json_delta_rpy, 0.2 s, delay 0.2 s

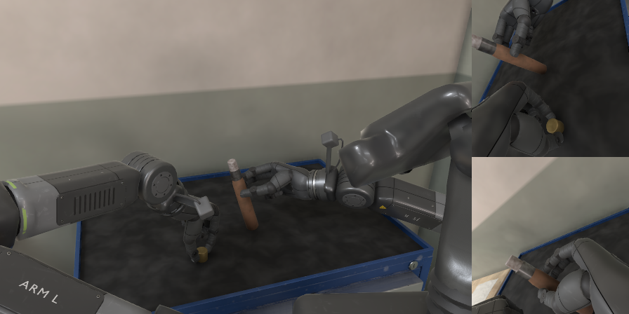R 503 168 102, -17 94 -29, 99 17 -1, 19, tips 15 29 124, 24 63 125, 6 64 125, -10 42 56, -22 42 51. L 408 254 20, 0 0 -100, -77 64 0, 10, tips 15 -28 125, 15 -62 126, 6 -43 74, -10 -40 66, -21 -39 60. Camera -214 222 494, 91 -5 -41, -4 -100 1

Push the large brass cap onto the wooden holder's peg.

{"right": {"grip": 0.05}, "left": {"grip": 0.00, "thumb": {"thumb_x": 0.9, "thumb_y": -3.8, "thumb_z": -1.1}, "index": {"index_x": 1.2, "index_y": 2.7, "index_z": -0.7}, "middle": {"middle_x": 0.0, "middle_y": -0.2, "middle_z": -1.0}, "ring": {"ring_x": 0.0, "ring_y": 0.0, "ring_z": -1.1}, "little": {"little_x": 0.1, "little_y": 0.0, "little_z": -1.1}}}
